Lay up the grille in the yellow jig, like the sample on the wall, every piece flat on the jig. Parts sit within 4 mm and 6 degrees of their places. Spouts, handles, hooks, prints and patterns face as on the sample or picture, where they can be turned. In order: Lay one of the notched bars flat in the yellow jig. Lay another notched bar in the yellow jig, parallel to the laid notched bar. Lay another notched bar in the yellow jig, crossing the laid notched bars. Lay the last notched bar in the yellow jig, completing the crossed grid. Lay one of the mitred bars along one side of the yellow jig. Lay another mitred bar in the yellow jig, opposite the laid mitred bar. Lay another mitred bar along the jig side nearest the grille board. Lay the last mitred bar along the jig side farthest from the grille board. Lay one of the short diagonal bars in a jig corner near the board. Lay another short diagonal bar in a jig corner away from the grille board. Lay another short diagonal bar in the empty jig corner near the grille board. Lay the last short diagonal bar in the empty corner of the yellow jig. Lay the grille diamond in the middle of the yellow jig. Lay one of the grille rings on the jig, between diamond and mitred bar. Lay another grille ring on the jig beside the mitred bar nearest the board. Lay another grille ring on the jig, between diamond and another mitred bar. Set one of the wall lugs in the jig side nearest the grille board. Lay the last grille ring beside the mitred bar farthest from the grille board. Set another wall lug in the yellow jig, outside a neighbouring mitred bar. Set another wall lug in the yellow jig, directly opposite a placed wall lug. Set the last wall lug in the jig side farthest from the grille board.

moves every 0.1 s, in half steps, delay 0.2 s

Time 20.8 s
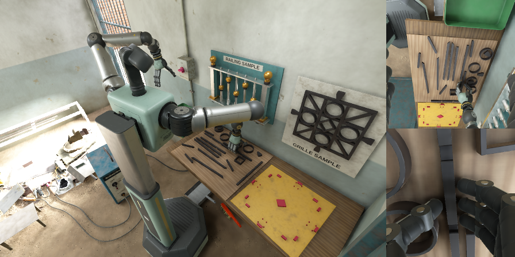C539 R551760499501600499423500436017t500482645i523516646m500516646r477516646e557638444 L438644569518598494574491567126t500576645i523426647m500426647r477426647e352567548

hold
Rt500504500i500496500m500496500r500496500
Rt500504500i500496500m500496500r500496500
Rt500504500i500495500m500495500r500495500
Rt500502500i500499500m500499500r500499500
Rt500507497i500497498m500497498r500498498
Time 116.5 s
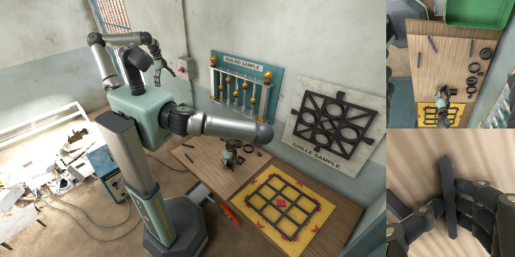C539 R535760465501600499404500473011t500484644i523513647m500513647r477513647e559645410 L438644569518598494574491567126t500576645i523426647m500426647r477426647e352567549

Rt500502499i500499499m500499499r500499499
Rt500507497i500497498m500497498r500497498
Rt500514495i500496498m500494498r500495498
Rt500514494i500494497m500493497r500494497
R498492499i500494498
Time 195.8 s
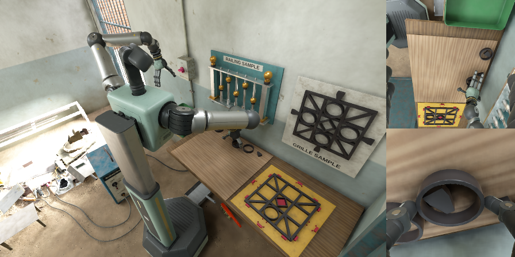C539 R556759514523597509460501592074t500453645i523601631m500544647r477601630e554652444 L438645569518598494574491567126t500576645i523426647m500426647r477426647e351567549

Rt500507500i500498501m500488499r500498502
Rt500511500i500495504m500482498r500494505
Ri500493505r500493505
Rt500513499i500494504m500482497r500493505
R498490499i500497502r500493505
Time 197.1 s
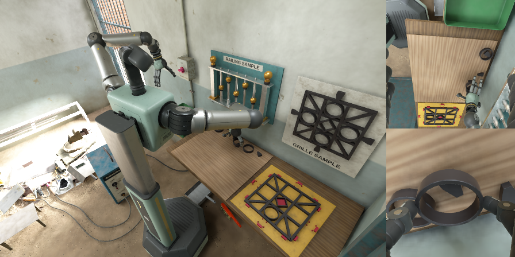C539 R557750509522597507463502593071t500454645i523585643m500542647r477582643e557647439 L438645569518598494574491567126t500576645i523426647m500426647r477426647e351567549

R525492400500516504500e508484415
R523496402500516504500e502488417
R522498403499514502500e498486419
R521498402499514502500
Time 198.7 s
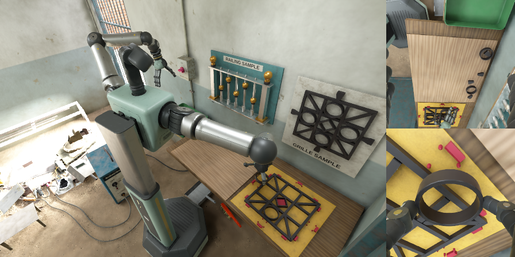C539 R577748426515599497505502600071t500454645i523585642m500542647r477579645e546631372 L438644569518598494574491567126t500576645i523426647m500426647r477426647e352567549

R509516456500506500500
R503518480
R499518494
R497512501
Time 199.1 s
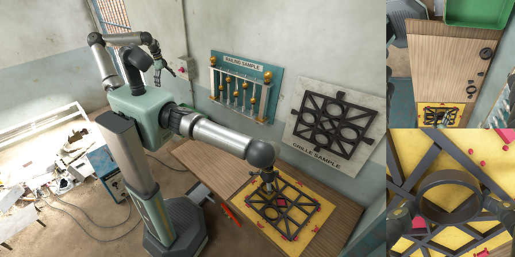C539 R581752412513599497511502599071t500454645i523585642m500542647r477579645e543629366 L438644569517598494574491567126t500576645i523426647m500426647r477426647e352567549

R497502501
hold
hold
hold
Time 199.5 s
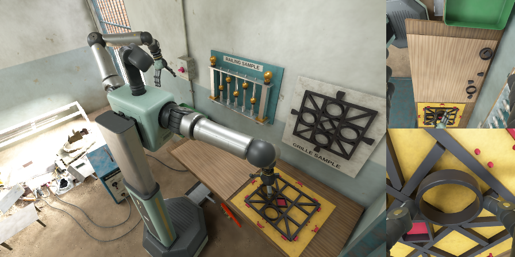C539 R581755411513599497512502599071t500454645i523585642m500542647r477579645e544630368 L438645569517598494574491567126t500576645i523426647m500426647r477426647e352567549

hold
R498496503
hold
hold
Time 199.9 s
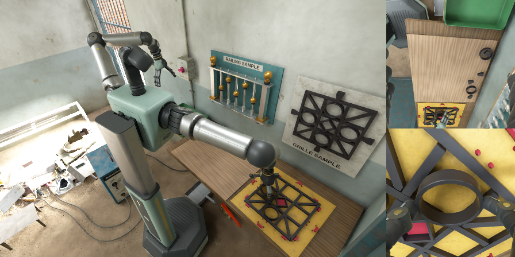C539 R581755411513599497512502599071t500454645i523585642m500542647r477579645e544630367 L438644569517598494574491567126t500576645i523426647m500426647r477426647e352567549

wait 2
R497498501
R497500501501502498500
R497502501
R500504500
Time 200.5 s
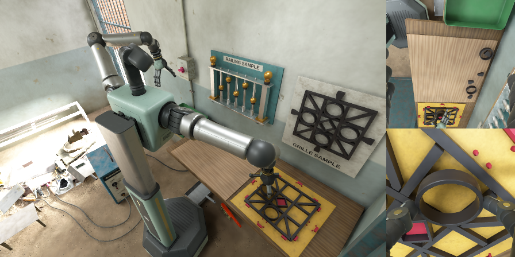C539 R581755412513599497512502599071t500454645i523586642m500542647r477579645e544630368 L438644569517598494574491567126t500576645i523426647m500426647r477426647e352567549

R503504499
R501502498
R497504501
R493506503499500497500
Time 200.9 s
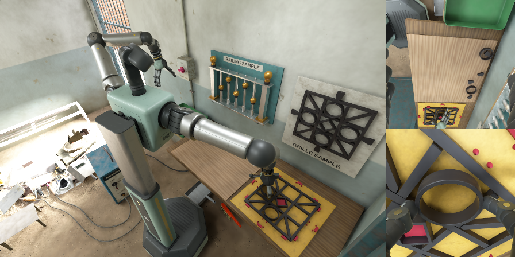C539 R581756411514599497513501599071t500454645i523586642m500542647r477579645e544631368 L438644569517598494574491567126t500576645i523426647m500426647r477426647e352567549

R492506502498500492500
R492506502498500487500
R493506500498500485500
R494504499498500487500
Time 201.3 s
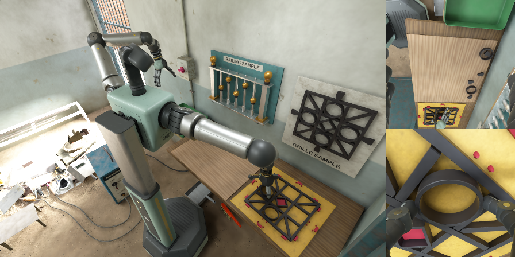C539 R581758412517598496513502599071t500454645i523586642m500542647r477579645e545631369 L438645569517598494574491567126t500576645i523426647m500426647r477426647e352567549

hold
hold
hold
Rt500506500i500501499m500490499
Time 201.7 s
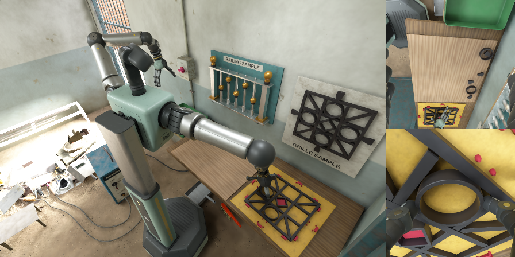C539 R580759412524597495513502599070t500454645i523586642m500542647r477579645e545631369 L438645569517598494574491567126t500576645i523426647m500426647r477426647e352567549

Rt500499500i500501500m500499500
R497492498m500501500
R496484500t500499500
R497474501t500498500m500501500
R498466503r500502499
R495464523499498497500t500495500i500507496m500505500r500510495
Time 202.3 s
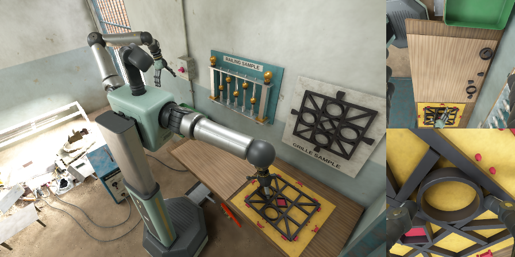C539 R580757412524597495512502599074t500453645i523586642m500544647r477579645e544631368 L438645569517598494574491567126t500576645i523426647m500426647r477426647e352567549

R493466550499494497500i500511492m500505500r500514492
R493474576499490497500i500513491r500514492
R491482594499488497500r500512491
R488488603500488500500i500507494r500510492
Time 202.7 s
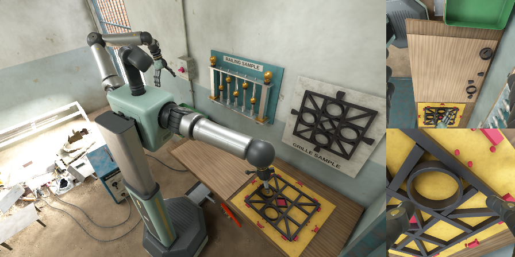C539 R580751419525597496510501600081t500450645i523593637m500548647r477589640e544630367 L438644568518598494574491567126t500576645i523426647m500426647r477426647e352567549

R488492603500488500500m500501500r500505496e539524569
R488494603499488497500
R489494604500488496500i500504496
R486498602499488497500r500504496
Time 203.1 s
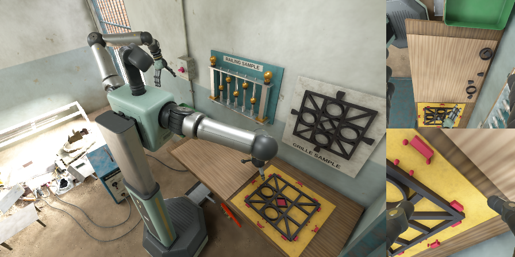C539 R578749441526596499500501600083t500449645i523599632m500549647r477597634e551635379 L438645569517598494574491567126t500576645i523426647m500426647r477426647e352567549

R488498603499488497500r500503497
R489498601499488497500r500503497
R489498601501488498500r500503498
R488498606501488498500e512514595
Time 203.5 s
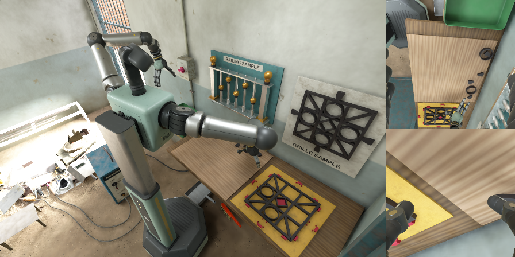C539 R576749464528596501491502600083t500449645i523599632m500550647r477599632e557640397 L438645569517598494574491567126t500576645i523426647m500426647r477426647e352567549

R488500603501488498500r500503497e506514596
R490502595502488497500e501512585
R491504586502490497500
R492506566501492498500
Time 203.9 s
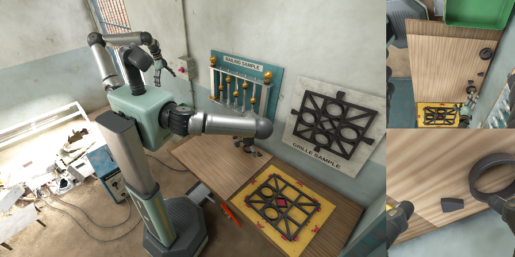C539 R574749486529596504482502598083t500449645i523599632m500550647r477602630e560644416 L438645569517598494574491567126t500576645i523426647m500426647r477426647e352567549

R492510547500494500500
R495512523
R499514506
R501510498501500498500
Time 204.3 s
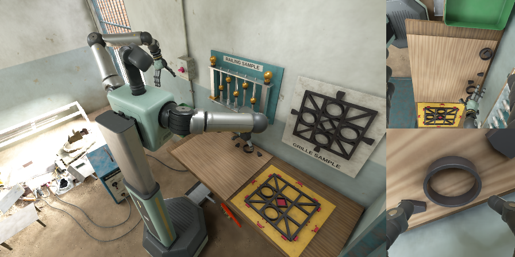C539 R573751500530595505477502597083t500449645i523599632m500550647r477603629e559646430 L438645569518598494574491567126t500576645i523426647m500426647r477426647e351567549

R499502497
hold
hold
hold
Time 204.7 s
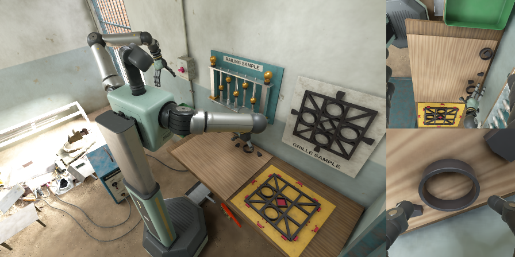C539 R573753500530595506477501597083t500449645i523599632m500550647r477603629e558647431 L438644569518598494574491567126t500576645i523426647m500426647r477426647e351567549

hold
R499498497
hold
R499500497
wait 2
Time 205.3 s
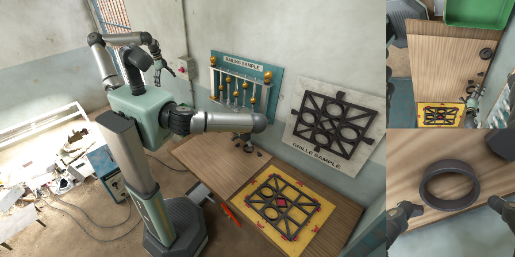C539 R573753500530595506477501597083t500449645i523599632m500550647r477603629e558647431 L438645569518598494574491567126t500576645i523426647m500426647r477426647e351567549

hold
R498506499
R499512497
R499516497500498500500
R498516499
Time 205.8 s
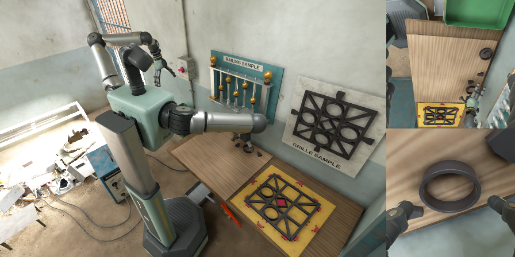C539 R573754500530595506477502597083t500449645i523599632m500550647r477603629e558648431 L438645569518598494574491567126t500576645i523426647m500426647r477426647e351567549

R498514499
R498510499
hold
hold
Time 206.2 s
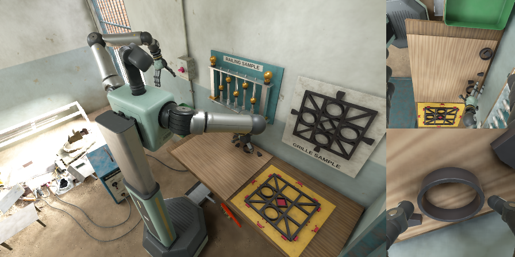C539 R573758500530595506476502597083t500449645i523599632m500550647r477603629e558650431 L438645569518598494574491567126t500576645i523426647m500426647r477426647e351567549

hold
R498500499t500503500i500503497m500497500
Rt500505500m500496500
Rm500495500
Rm500495500
Rt500502500m500495500
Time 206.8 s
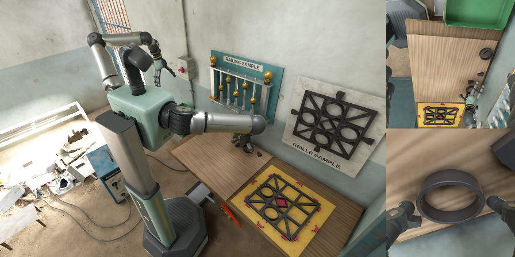C539 R573758500530595506476502597080t500450645i523599632m500548647r477603629e557650432 L438645569518598494574491567126t500576645i523426647m500426647r477426647e351567549

Rt500502500m500500499
Rt500501500m500496500
Rt500505500i500502499m500490499r500496504
Rt500509500i500498502m500483499r500494505
Rt500510500i500495504m500483499r500494505
Rt500513499i500494505m500482498r500494505
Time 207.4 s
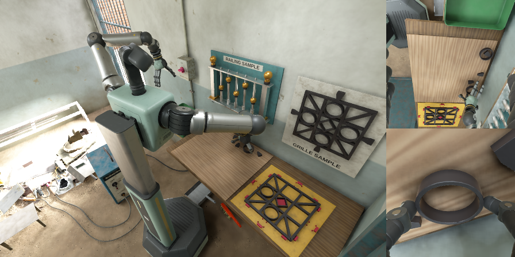C539 R573758500530595506476502597073t500452645i523599632m500543646r477601630e557650432 L438645569518598494574491567126t500576645i523426647m500426647r477426647e351567549

Ri500493505r500494505
R498492499i500494504r500493505
R498482499t500513499r500493505
R498470499i500495503r500496503
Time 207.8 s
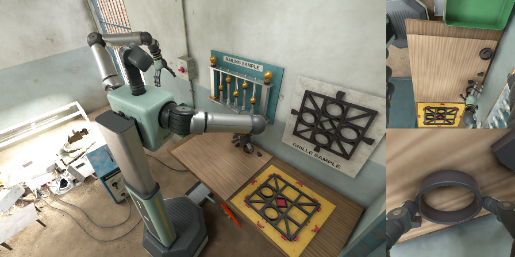C539 R573758500530595506476502597071t500453645i523592638m500542647r477594636e557650432 L438645569518598494574491567126t500576645i523426647m500426647r477426647e351567549

R500464496500502500500i500495503r500496503
R508462476500514500500
R512466454500526500500i500496502r500499500
R522476427501540503500e507482462
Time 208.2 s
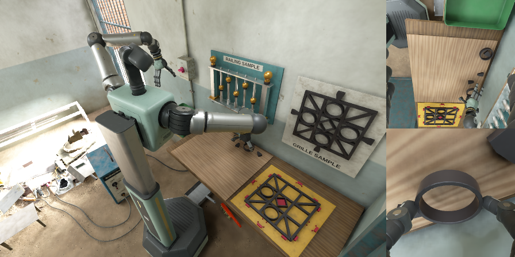C539 R573753499530595505478501597071t500453645i523586641m500542647r477588640e558648430 L438645569518598494574491567126t500576645i523426647m500426647r477426647e351567549

R529482407501552503500i500497502
R534488396501558503500i500497502
R537492396500558504500
R538494397500560504500i500499500
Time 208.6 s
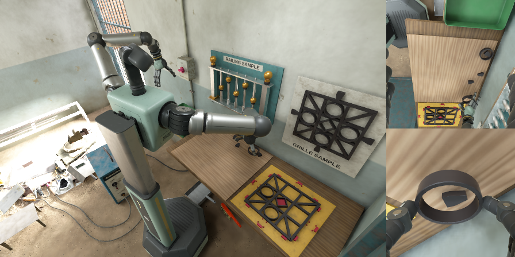C539 R578748482530595496510501599071t500453645i523583643m500542647r477584643e560644421 L438645569518598494574491567126t500576645i523426647m500426647r477426647e351567549

R538498397501562503500
R540498398503562502500
R543498400503560502500i500499500
R546498399501560503500i500497501
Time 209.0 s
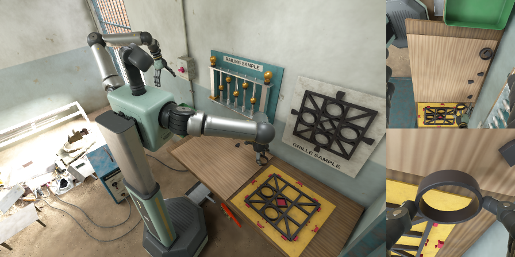C539 R587748460523596485553501585071t500453645i523581644m500542647r477583643e559643409 L438645569518598494574491567126t500576645i523426647m500426647r477426647e351567549

R545498401501560503500
R547496405502560501500e495486474
R550496404503560499500
R550498408504558500500
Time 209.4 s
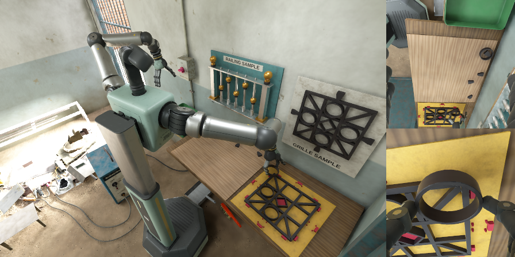C539 R597748438512597478585501552071t500453645i523579645m500542647r477583643e557642399 L438644569518598494574491567126t500576645i523426647m500426647r477426647e352567549

R550504408503558502500
R544506421503552499500
R538508432501544498500
R529510450501532498500
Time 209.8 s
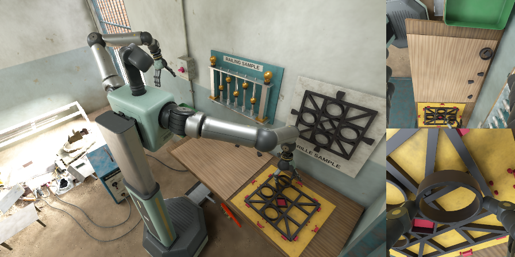C539 R608749418502597477599501511071t500454645i523579645m500543647r477583643e557641395 L438644569518598494574491567126t500576645i523426647m500426647r477426647e352567549

R519514465501522498500
R509518482500512500500
R499518494
R497510501
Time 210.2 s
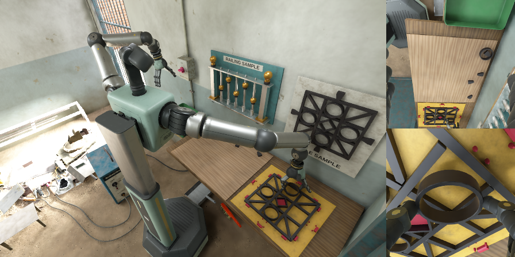C539 R614752408497598478599500489071t500454645i523579645m500543647r477583643e557644398 L438644569517598494574491567126t500576645i523426647m500426647r477426647e352567549

hold
hold
hold
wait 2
R496494502
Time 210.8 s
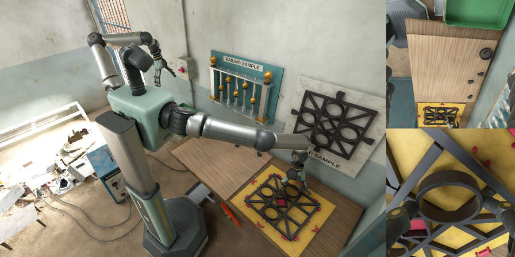C539 R614754408497598478599500488071t500454645i523579645m500543647r477583643e557646400 L438644569517598494574491567126t500576645i523426647m500426647r477426647e352567549

hold
hold
R496496500
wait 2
R497498501
R497500501499502497500
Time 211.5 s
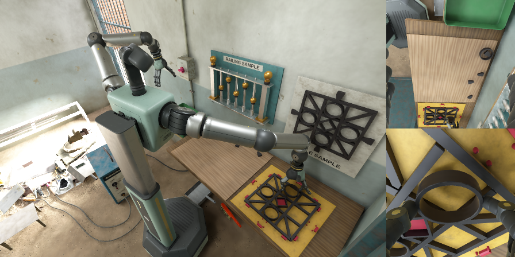C539 R614754408497598478599500488071t500454645i523579645m500543647r477583643e557646400 L438644569517598494574491567126t500576645i523426647m500426647r477426647e352567549

R496502500
R496502500
R497502498
R498502496
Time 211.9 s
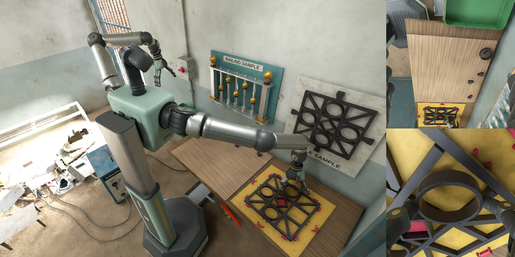C539 R613755408498597478599499487071t500454645i523579645m500543647r477583643e557646400 L438644569517598494574491567126t500576645i523426647m500426647r477426647e352567549

R498504496
R499504502
R498506503494500501500
R499508506489500503500
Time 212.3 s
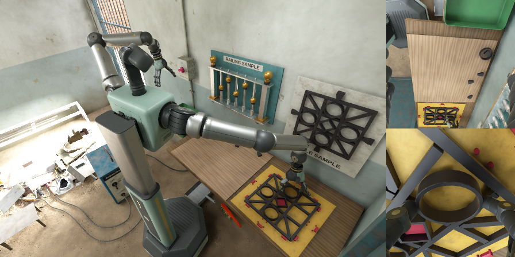C539 R613757408498597478599499487071t500454645i523579645m500543647r477583643e557647400 L438644569517598494574491567126t500576645i523426647m500426647r477426647e352567549

R499508506486500500500
R497506505486500500500
R496502502490500501500
hold
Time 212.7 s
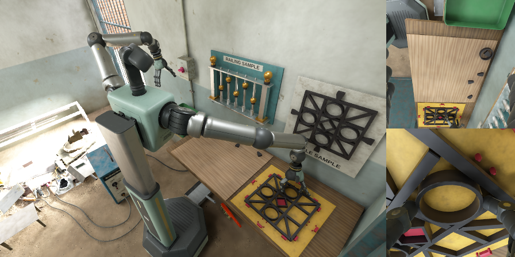C539 R614759408497595470599499487071t500454645i523579645m500543647r477583643e557650408 L438645569517598494574491567126t500576645i523426647m500426647r477426647e352567549

hold
R496500500
Rt500509500i500499500m500486499r500504497
Rt500503500m500495500r500502499
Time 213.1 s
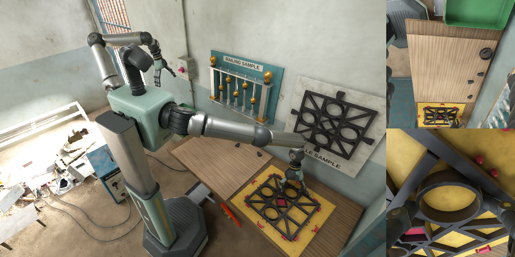C539 R614759409496594467599500488071t500454645i523579645m500543647r477583643e557652413 L438645569517598494574491567126t500576645i523426647m500426647r477426647e352567549

R497498501t500499500i500501500m500500501r500501500
R497490501i500501500m500501500
R497482501t500498500
R496474500m500500499
R494468499t500496501i500505497m500503500r500504497
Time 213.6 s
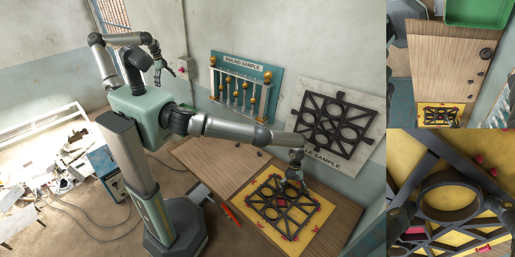C539 R614758409496594467599500488075t500453645i523579645m500545647r477584643e557652412 L438645569517598494574491567126t500576645i523426647m500426647r477426647e352567549

R497470498t500496500i500514492m500506500r500511493
R497478501t500496500m500505500r500514490
R497488498i500513491r500514490
Rt500499500i500511492
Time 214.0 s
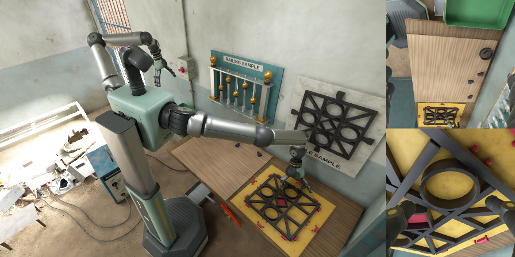C539 R614753409496594467599499487081t500450645i523587641m500548647r477590640e558648408 L438644569517598494574491567126t500576645i523426647m500426647r477426647e352567549

Ri500509493r500506495
Ri500507495
R496496502500498500500t500502500i500504497m500498500r500502498
R493492507501494498500t500506500m500495500
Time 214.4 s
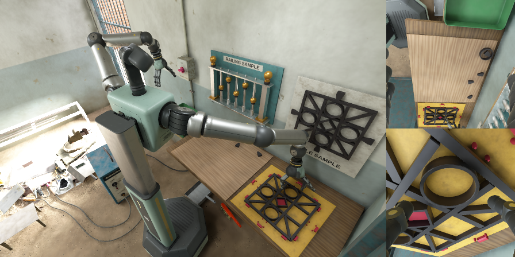C539 R614752409496594467599500487084t500448645i523599632m500550647r477601631e558647408 L438644569517598494574491567126t500576645i523426647m500426647r477426647e352567549

R486486515501488498500t500509500m500491500r500501499
R478486528503478499500t500511500m500489500
R471486543502466501500m500488500
R463488559503454499500t500506500m500488500e499478478
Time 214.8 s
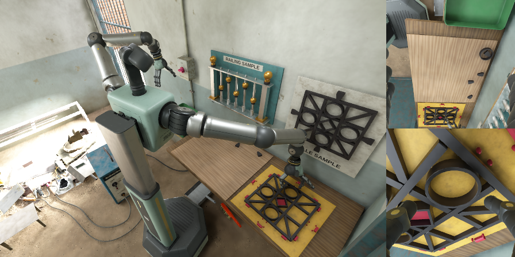C539 R612750411499595467600499494073t500453645i523602629m500544647r477602630e558646405 L438644569517598494574491567126t500576645i523426647m500426647r477426647e352567549

R456490571503444499500t500505500m500488500
R451492575502440501500t500507500m500489500
R450494577503438502500t500510500m500495500
R451496578503440502500t500512500m500496500
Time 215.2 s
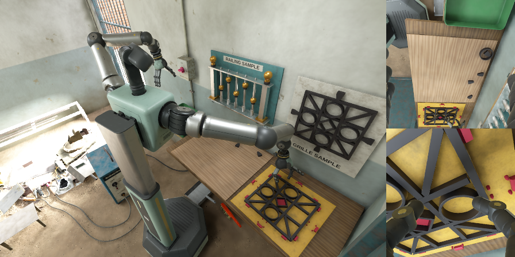C539 R605749425510595471595499531052t500460645i523602629m500530647r477603629e557641399 L438644569517598494574491567126t500576645i523426647m500426647r477426647e352567549

R450498580503438502500t500503499m500495499r500499501
R453498579503438502500t500501500m500499500r500500499
R453498579503438502500t500502500r500500499
R453496576502440504500t500502500m500499500r500500499
